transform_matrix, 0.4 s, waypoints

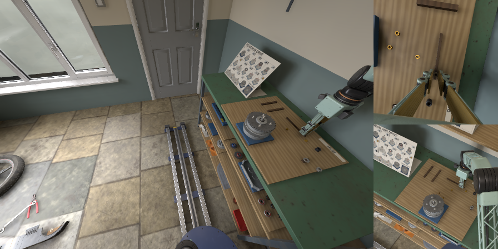R 871 211 45, 0 0 -100, 92 -39 0, 17. Camera 26 272 646, 37 52 -77, 81 -59 0
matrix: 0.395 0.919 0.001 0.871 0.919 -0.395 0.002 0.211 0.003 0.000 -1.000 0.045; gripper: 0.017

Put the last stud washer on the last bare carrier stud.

matrix: 0.298 0.955 0.001 0.836 0.955 -0.298 0.000 0.243 0.000 0.001 -1.000 0.103; gripper: 0.014
